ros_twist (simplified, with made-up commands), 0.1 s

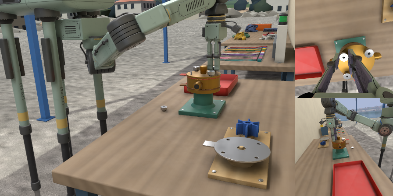R 699 48 167, 0 0 -100, -16 -99 0, 23. Base. Camera 901 -967 350, -41 86 -29, 91 42 -5

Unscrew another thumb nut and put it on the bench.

twist: {linear: {x: 0.000, y: 0.000, z: 0.000}, angular: {x: 0.01, y: 0.02, z: 2.21}}
gripper: {position: 0.019}
cmd_vel: {linear: {x: 0.000, y: 0.000}, angular: {z: 0.00}}
